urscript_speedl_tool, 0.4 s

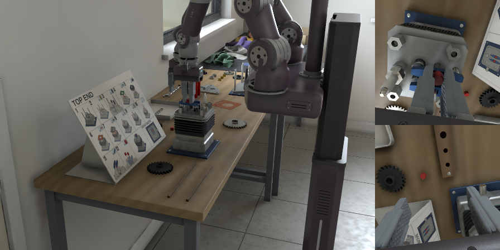R -21 516 1714, 0 100 0, 94 0 -34, 78. L 6 498 1537, 1 100 -1, -94 1 34, 15. Base. Camera 694, 0 36 93, 100 0 0

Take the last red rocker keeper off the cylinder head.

speedl(in_tool([0.013, 0.059, -0.146, 0.00, 0.00, 0.00]), a=5) # right
rq_move(43) # right
speedl(in_tool([0.000, 0.000, 0.000, 0.00, 0.00, 0.00]), a=5) # left
rq_move(255) # left
set_base([0.000, 0.000, 0.000])
